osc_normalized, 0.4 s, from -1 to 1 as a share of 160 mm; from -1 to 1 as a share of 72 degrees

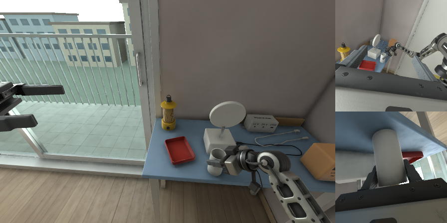R 499 -152 68, 53 53 -66, -71 71 0, 58. L 338 266 399, 30 -95 -7, -95 -30 1, 110. Base. Head 5 34. Camera 128 8 535, 82 7 -56, 9 -100 0

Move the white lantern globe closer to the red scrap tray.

[0.003, 0.000, 0.000, 0.001, 0.002, -0.001, -0.51, 0.000, 0.000, 0.000, 0.000, 0.000, 0.000, -1.00, 0.000, 0.000, 0.000, 0.000, 0.000]
